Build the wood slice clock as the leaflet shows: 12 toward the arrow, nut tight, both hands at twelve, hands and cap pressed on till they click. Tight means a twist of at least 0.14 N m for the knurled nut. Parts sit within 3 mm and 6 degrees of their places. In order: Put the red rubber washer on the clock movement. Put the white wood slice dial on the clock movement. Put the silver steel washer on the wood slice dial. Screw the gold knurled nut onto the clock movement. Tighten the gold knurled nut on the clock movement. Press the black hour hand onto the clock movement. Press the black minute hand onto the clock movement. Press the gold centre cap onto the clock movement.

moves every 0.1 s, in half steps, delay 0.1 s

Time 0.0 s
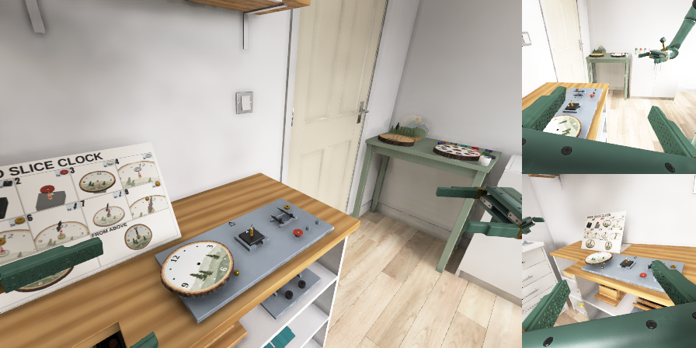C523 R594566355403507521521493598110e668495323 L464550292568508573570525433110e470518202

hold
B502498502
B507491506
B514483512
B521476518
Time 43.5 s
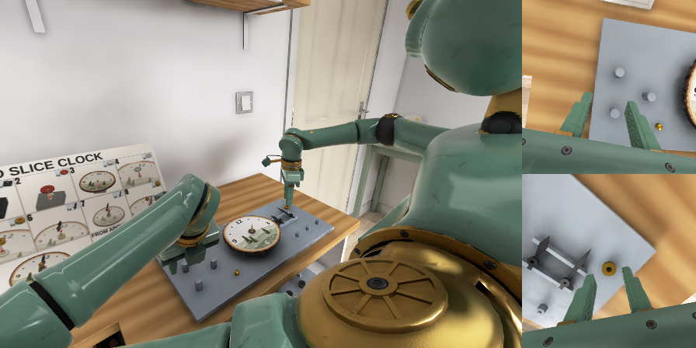C523 R524613439500600500494500600035e594543427 L457603350477592532581500559045e439560268

hold
hold
R500504500
R500508500
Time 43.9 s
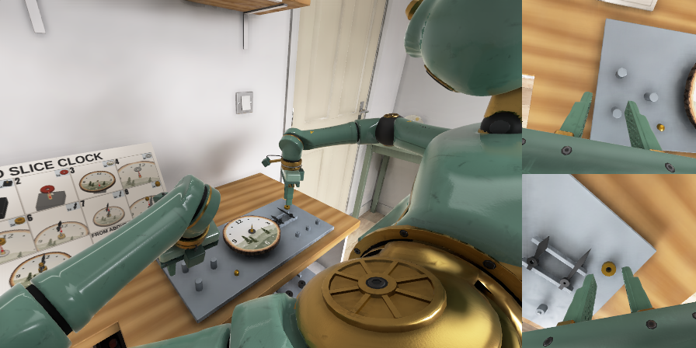C523 R524614439500600500494500600035e594543427 L457603350477592532581500559045e439560268

R500516498
R498522498
R498520500
R500516500
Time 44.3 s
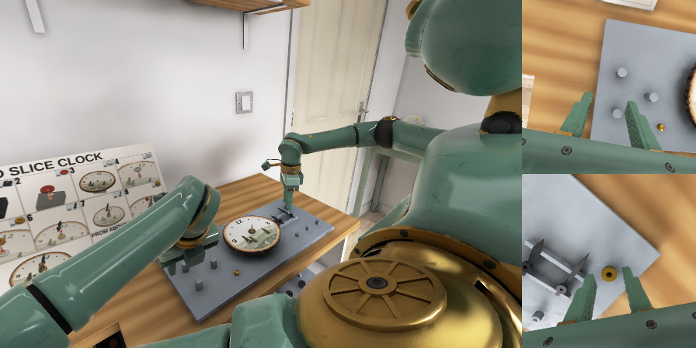C523 R524618439500600500495500600035e593546426 L457603350477592532581500559045e439560268

R500510498
R500506498500500500500
hold
hold
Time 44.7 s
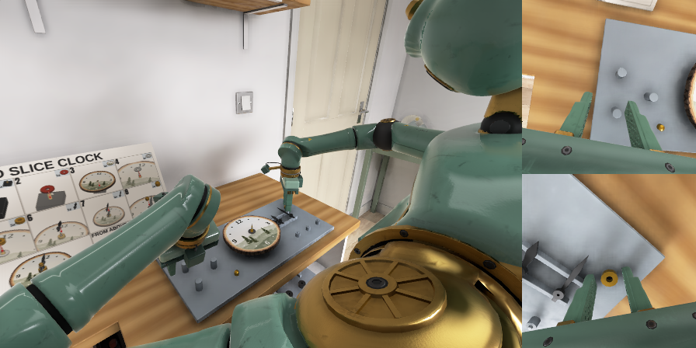C523 R524620439500600500495500600035e593547426 L457603350477592532581500559045e439560268

R502500500500500500480
hold
R500498500
hold
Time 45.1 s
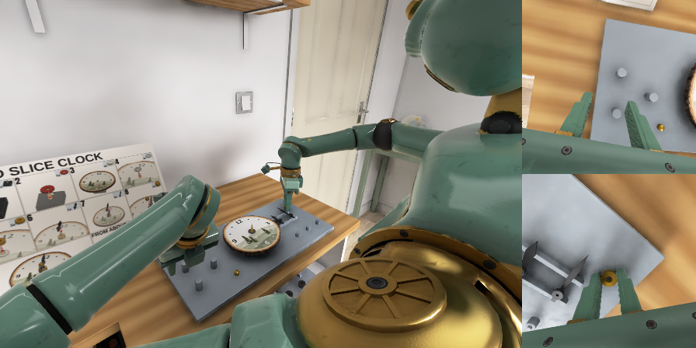C523 R524620439500600500495500600021e593547426 L457603350477592532581500559045e439560268

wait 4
R502498498
hold
hold
hold
R500492498
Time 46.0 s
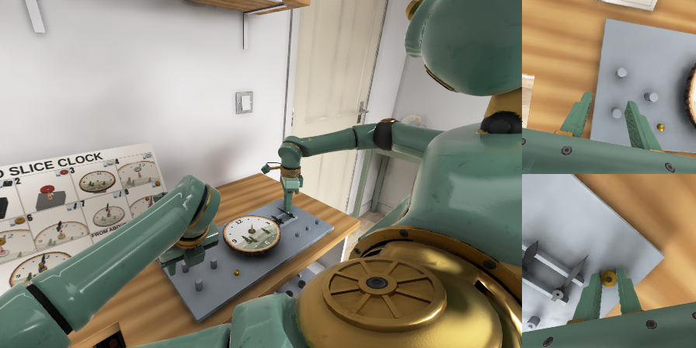C523 R524620439500600500495500600021e593547426 L457603350477592532581500559045e439560268

R500486498
R498474498500498500500
R495464493500490500500
R488456479500472500500
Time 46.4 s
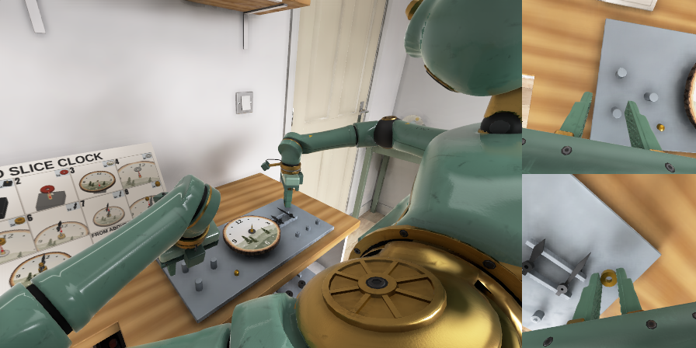C523 R523613438500600500488500599021e594544427 L457603350477592532581500559045e439560268

R478454467500454500500
R469462458500444500500
R466470453500442500500
R464476451500444500500
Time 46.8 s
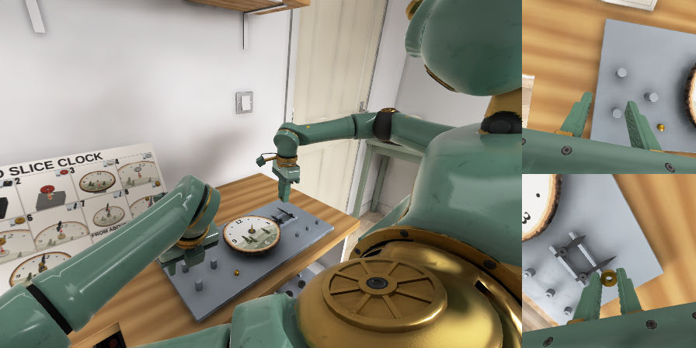C523 R517606429500600500453500588021e589538426 L457603350477592532581500559045e439560268

R463482448500444500500
R461486448500444500500
R461490446498444500500
R461492446498444500500
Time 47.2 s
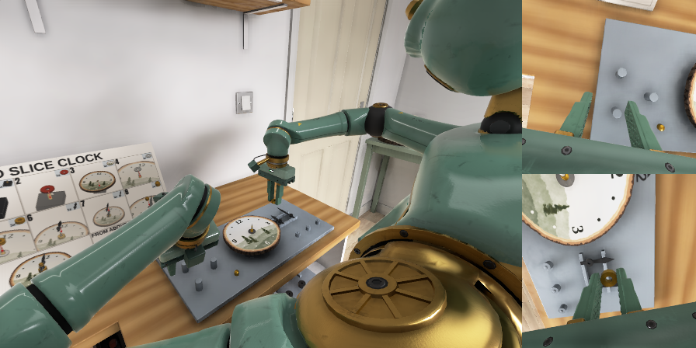C523 R507603416500600500417500556021e580535423 L457603350477592532581500559045e439560268

R461494448500444500500
R461496448500444500500
R463498446500446502500
R464500451500448502500
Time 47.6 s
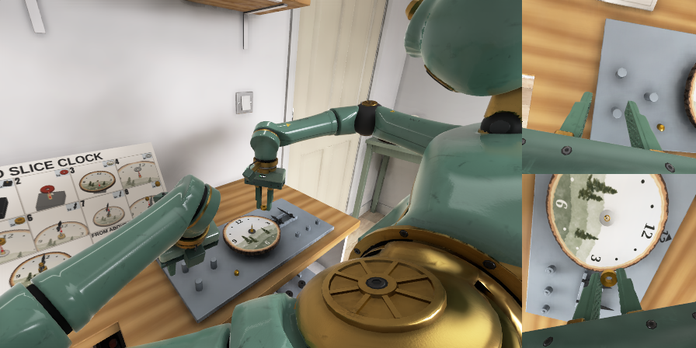C523 R500602406500600500402500521021e570534418 L457603350477592532581500559045e439560268

R468502455500452500500
R474502463500462500500
R481502472500472500500
R487500481500480502500
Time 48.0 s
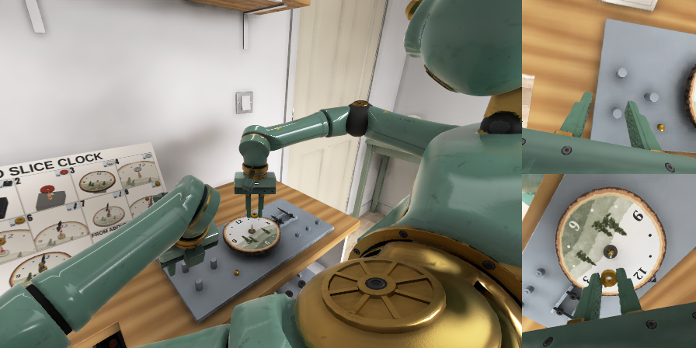C523 R493603397500600500401500489021e563533414 L457603350477592532581500559045e439560268

R492500488500488502500
R497500493500494500500
hold
hold
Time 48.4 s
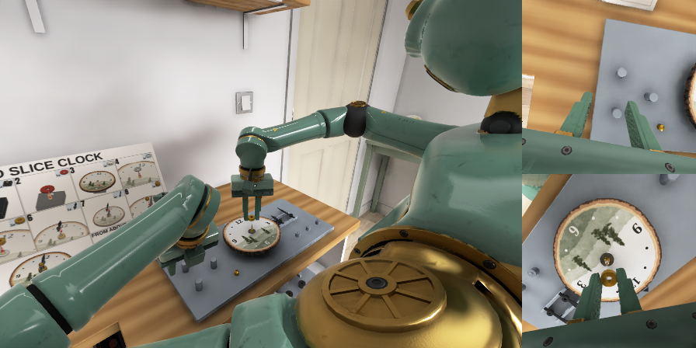C523 R492603396500600500401500485021e562533413 L457603350477592532581500559045e439560268

hold
R500498498
R501498494
R502498490
R504498489
R504500491
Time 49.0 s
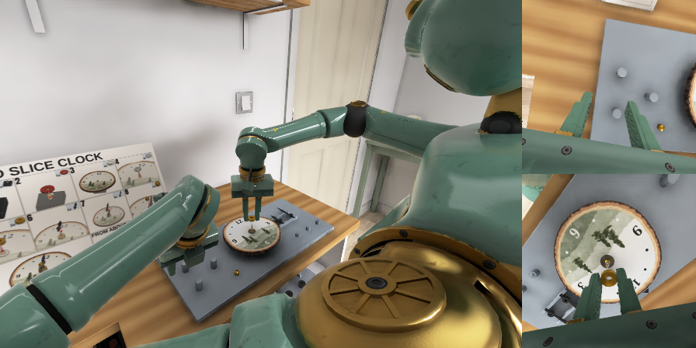C523 R493603395500600500401500485021e562533413 L457603350477592532581500559045e439560268

R501502492
R501504494
R501506496
R502506498
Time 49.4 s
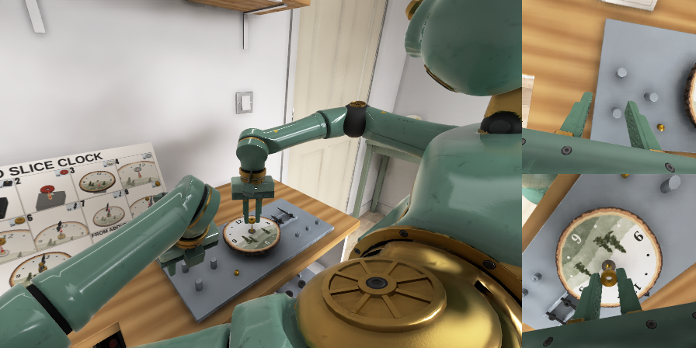C523 R493604393500600500401500485021e561534413 L457603350477592532581500559045e439560268

hold
R500502498
R500504498
R502506500
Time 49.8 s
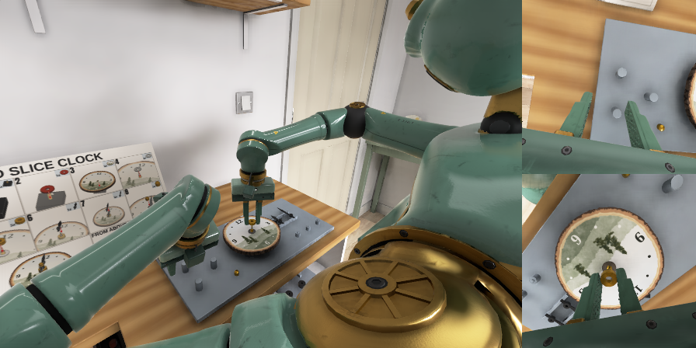C523 R493605393500600500401500485021e561534413 L457603350477592532581500559045e439560268

R502506500
R500508498
R500510498
R500510500
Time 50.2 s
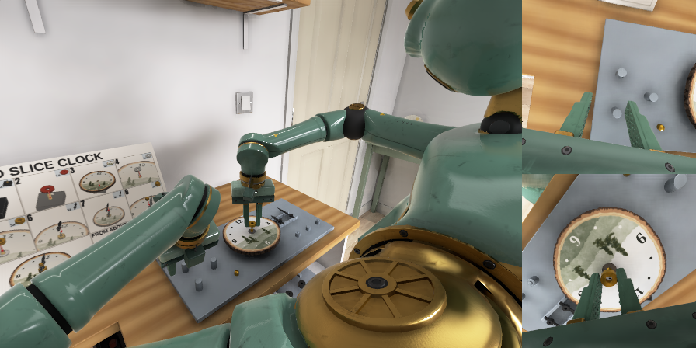C523 R493607393500600500401500485021e561536413 L457603350477592532581500559045e439560268

R500510500
R500508500
R502506500
R502504498
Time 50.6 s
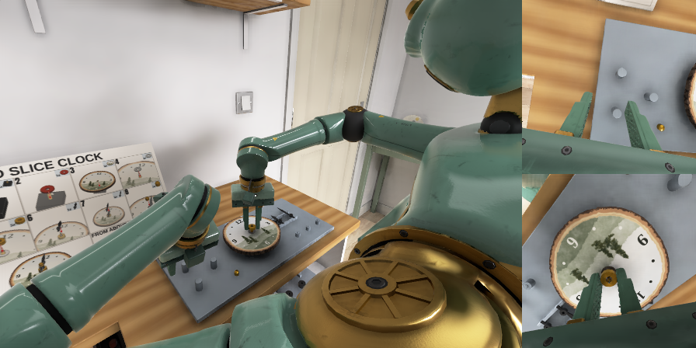C523 R493609393500600500401500485021e561537413 L457603350477592532581500559045e439560268

R500504498
R500504500
R502506500
R502506498
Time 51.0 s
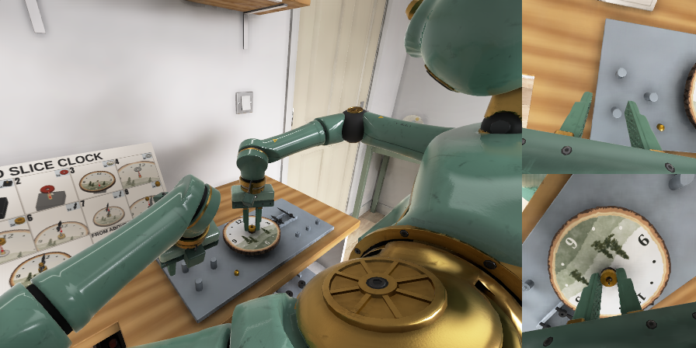C523 R493610394500600500401500485021e561538413 L457603350477592532581500559045e439560268

R500498500
R500498498
hold
hold
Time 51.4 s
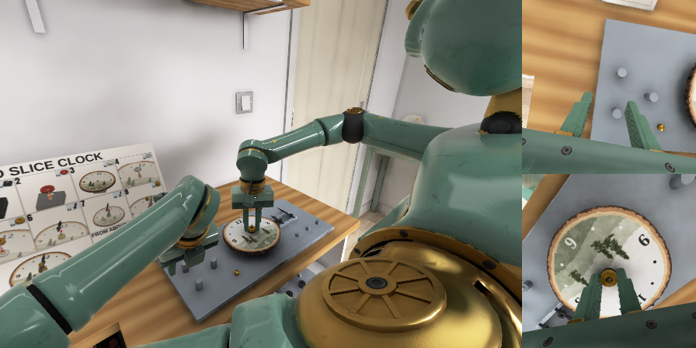C523 R493610393500600500401500485021e561538413 L457603350477592532581500559045e439560268

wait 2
R502498498500518500500
R502498498500540500500
R502498500500568500500
R500500500500590500500
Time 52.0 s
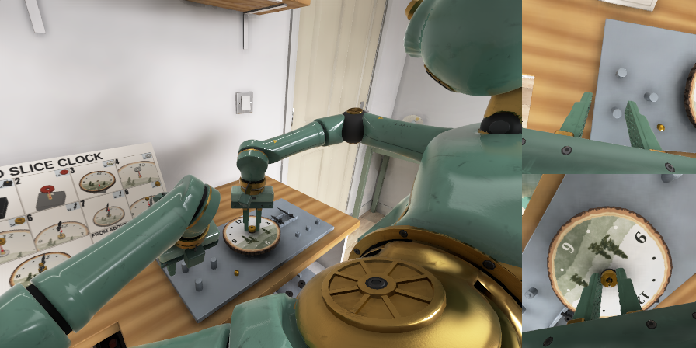C523 R493610393500600500400500507020e561538413 L457603350477592532581500559045e439560268

R502500500500600500500
R502500500500600500500
R502500500500602500500
R502500498500602500500
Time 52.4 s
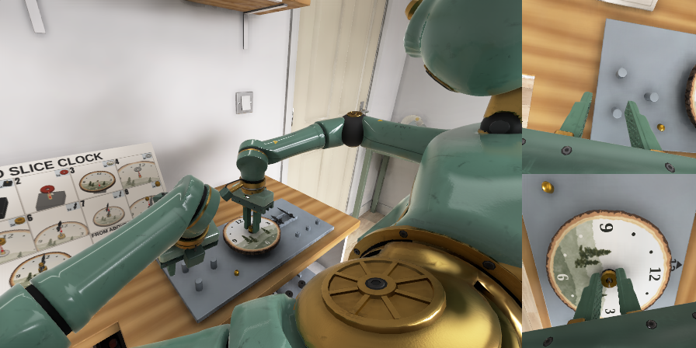C523 R493610393500600500440500580020e562541413 L457603350477592532581500559045e439560268

R502500498500602500500
R504500499500600500500e506522503
R504500499498602500500
R504500499498604498500
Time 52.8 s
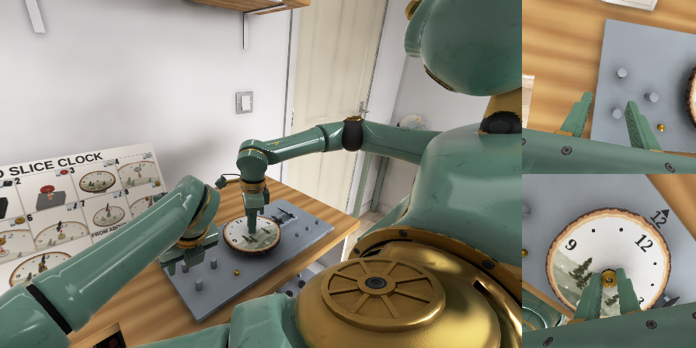C523 R493610394499600500504500600020e563545414 L457604350477592532581500559045e439560268

R503500496498604498500
R503500496500602500500
R503500496500602500500
R502502498498602500500
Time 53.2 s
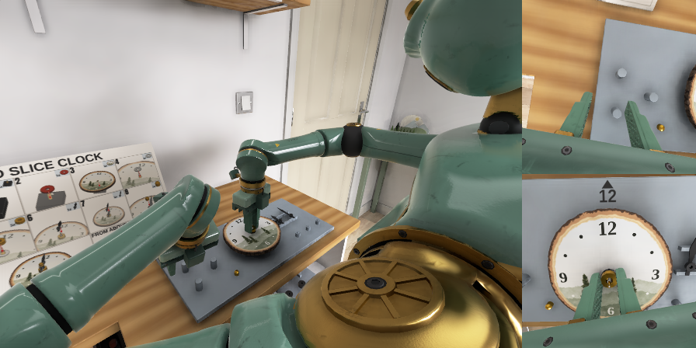C523 R493610394500600501574500567020e563549414 L457603350477592532581500559045e439560268

R502502498498602500500
R503500496498602500500e503530496
R503500496498602500500
R501500496500602500500
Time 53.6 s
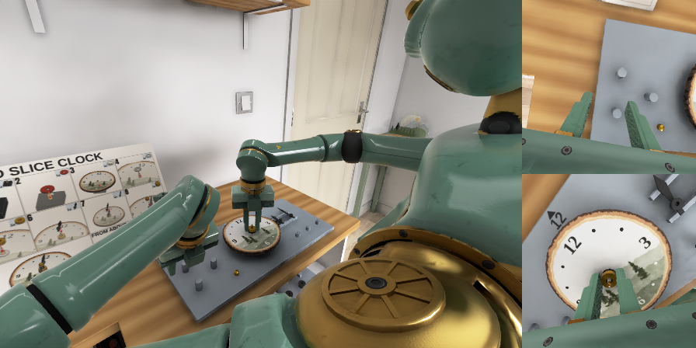C523 R493610394500600500600500495020e563555413 L457603350477592532581500559045e439560268

R500500498500602500500
R500500498498602500500
R500500498498602500500e501514496
R500500498500598500500
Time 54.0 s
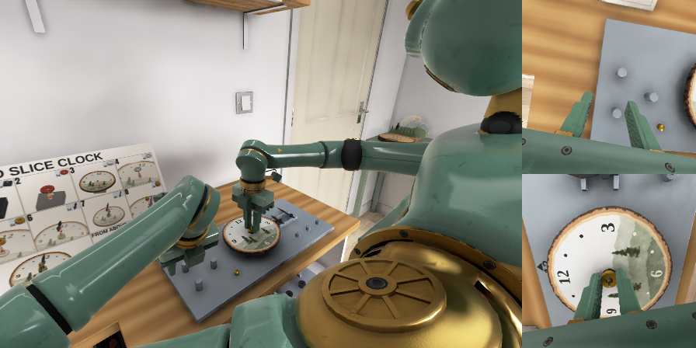C523 R493611394500600500559500419020e563559412 L457603350477592532581500559045e439560268

R500500498500576500500
R500500498500550500500
R500500498500526500500
hold
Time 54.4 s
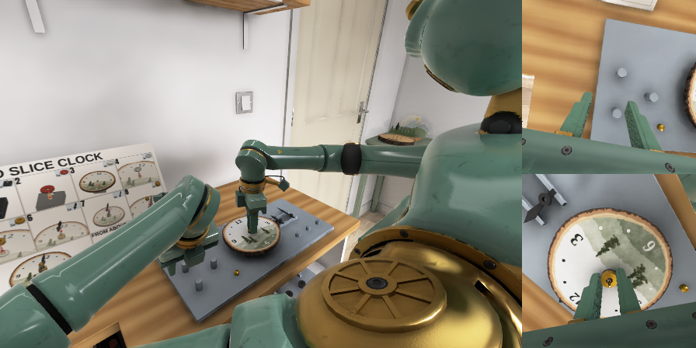C523 R493611393500600500521500402020e563561411 L457603350477592532581500559045e439560268

hold
R502500500500500500514
R502498500500496500510
R502498500500480500500
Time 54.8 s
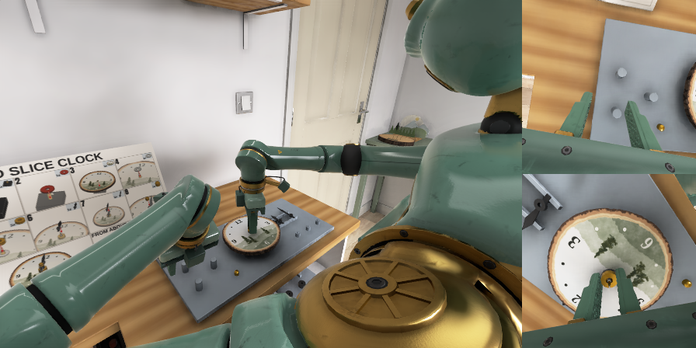C523 R493611393500600500521500402034e563561411 L457603350477592532581500559045e439560268

R502498500500462500500
R500498500500434500500
R500498498500410500500
R502498498500400500500
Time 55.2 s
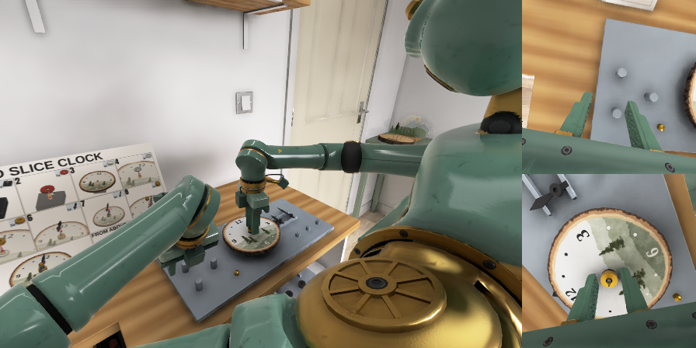C523 R493611393500600500557500418030e563558412 L457603350477592532581500559045e439560268

R502498500500398500500
R500498500500400500500
R500500500500398500500
R500500498500398500500
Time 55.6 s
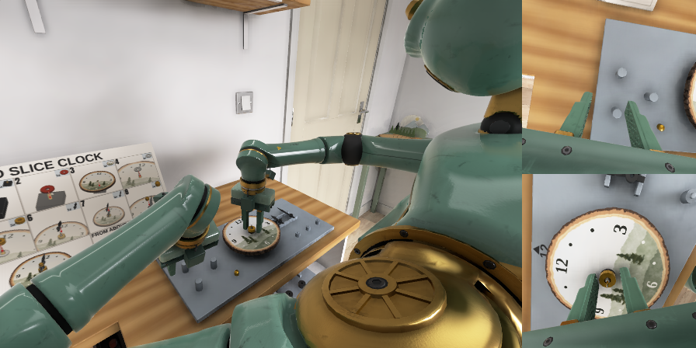C523 R493611393500600500600500492030e563552413 L457603350477592532581500559045e439560268

R502498500500398500500
R502498500500398500500
R500498500500398502500
R500498498500398502500
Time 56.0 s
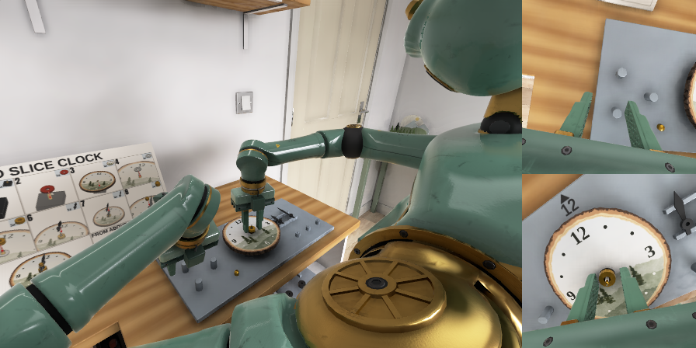C523 R493610394500600500576500565030e563547414 L457603350477592532581500559045e439560268

R500498498500398500500
R500498500502396500500
R500498500500398500500
R502498498500398500500
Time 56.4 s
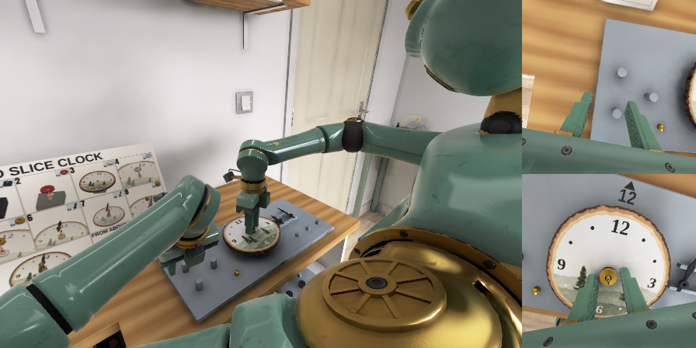C523 R493610394500600500517500598030e562543414 L457603350477592532581500559045e439560268

R502500498500398500500
R500498500500398500500
R500498500500398500500e500492500
R500498500500398500500
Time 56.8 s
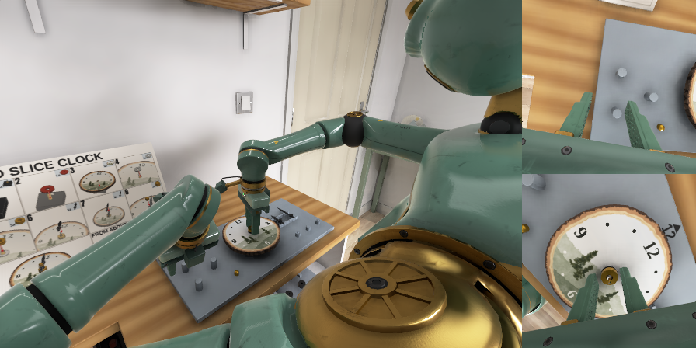C523 R493610394500600500443500582030e562540413 L457603350477592532581500559045e439560268

R500498498500398500500
R500498498500398500500
R502500498500398500500
R502500500500398500500
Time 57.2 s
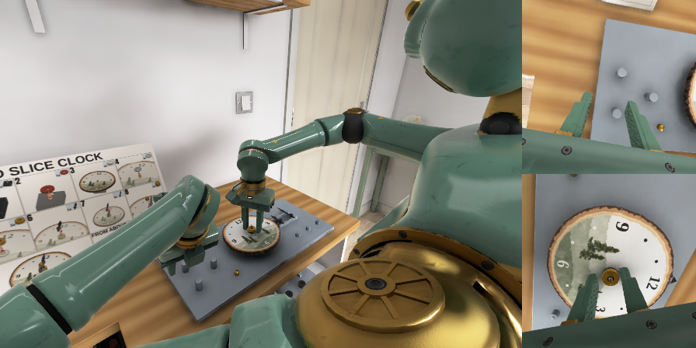C523 R493610393500600500400500507030e561537413 L457603350477592532581500559045e439560268

R500500500500400500500
R500498500500398500500
R500498500500402500500
R502498498500426500500
